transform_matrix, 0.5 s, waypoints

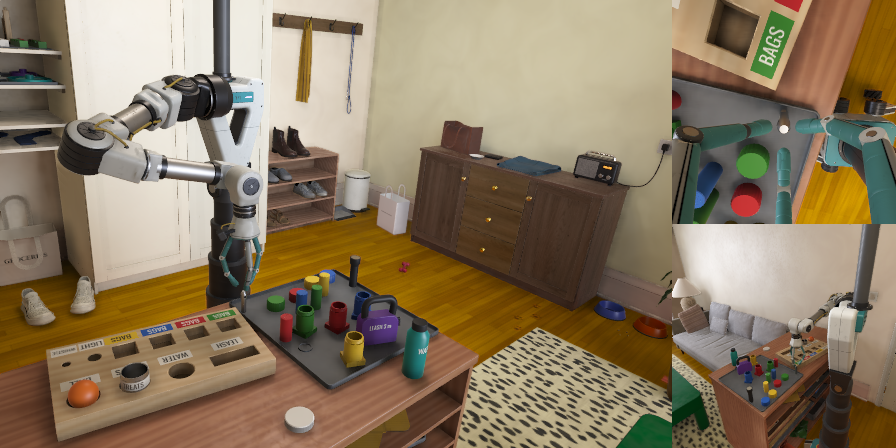R 352 -242 95, 0 1 -100, -89 45 0, 30, tips 0 -22 199, 19 11 199, -18 10 199. Base. Camera 1262 -1061 738, -56 75 -35, 78 62 8
matrix: -0.449 -0.893 0.000 0.352 -0.893 0.449 0.006 -0.242 -0.005 0.003 -1.000 0.095; gripper: 0.030; thumb: 0.000 -0.022 0.199; index: 0.019 0.011 0.199; middle: -0.018 0.010 0.199
base: 0.000 0.000 0.000

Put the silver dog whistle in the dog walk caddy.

matrix: -0.450 -0.893 0.005 0.353 -0.893 0.450 0.002 -0.242 -0.003 -0.003 -1.000 0.064; thumb: 0.000 -0.021 0.199; index: 0.018 0.010 0.199; middle: -0.017 0.010 0.199
